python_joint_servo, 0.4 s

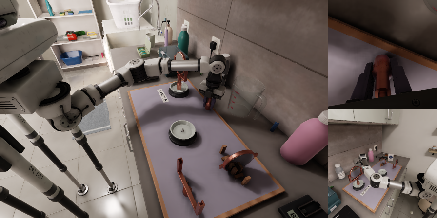R joints -48 97 83 65 86 99 -72, 854 169 41, 1 -1 -100, 82 -58 1, 27. Torso joints 685. Base. Camera 627 -436 572, 0 74 -67, 100 -1 -1
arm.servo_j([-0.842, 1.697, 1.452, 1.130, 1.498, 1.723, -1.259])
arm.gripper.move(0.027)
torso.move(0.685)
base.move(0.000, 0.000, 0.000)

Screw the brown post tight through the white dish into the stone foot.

arm.servo_j([-0.886, 1.750, 1.409, 1.278, 1.437, 1.765, -1.562])
arm.gripper.move(0.018)
